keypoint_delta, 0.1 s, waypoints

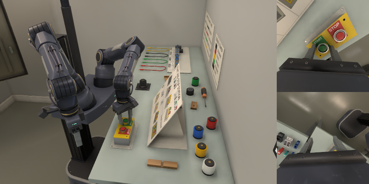R -266 568 609, 0 100 0, -46 0 89, 67. L -97 695 859, 0 100 0, -81 0 -59, 47. Base. Camera 769, -2 52 85, 100 4 0

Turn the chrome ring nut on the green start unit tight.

R499500499 L500500500536500474464499525 B500500500
